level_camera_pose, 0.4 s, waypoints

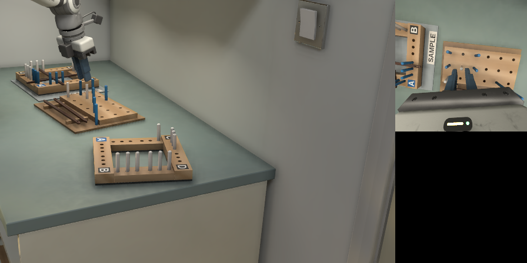R -309 409 1469, 17 96 20, 76 0 -65, 18. Base. Camera 1303, 2 36 93, 100 -5 0
R423602617517596520576500435018 B500500500

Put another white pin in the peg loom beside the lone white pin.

R423610617
